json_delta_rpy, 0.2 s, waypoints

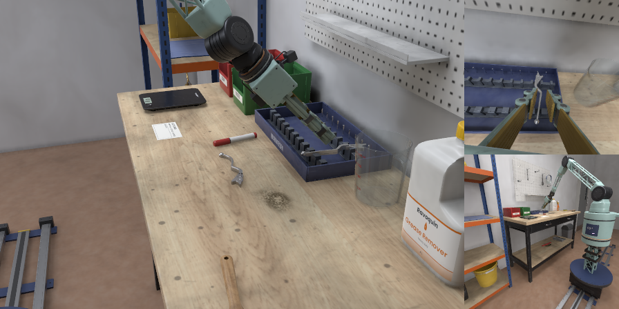R -110 -1038 473, 1 -69 -73, -100 -1 0, 26. Base. Camera -1220 -653 970, 89 -12 -43, -15 -99 -2

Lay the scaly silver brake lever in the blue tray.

{"arm": {"position": {"x": 0.3, "y": 34.4, "z": 38.6}, "rotation": {"roll": 0.5, "pitch": 0.1, "yaw": 0.1}, "grip": 0.25}, "base": {"forward": -0.1, "left": 0.0, "turn_left": 0.0}}
